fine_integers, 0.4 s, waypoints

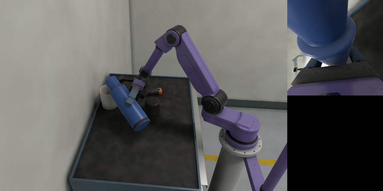R 466 -52 105, 26 94 -21, 26 -27 -93, 78. Camera 324 672 759, 8 -77 -63, -100 -10 -1
46586,-5224,10479,-17984,-526,-4304,7760

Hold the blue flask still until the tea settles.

45670,-5645,12166,-19612,-2808,-6030,6767
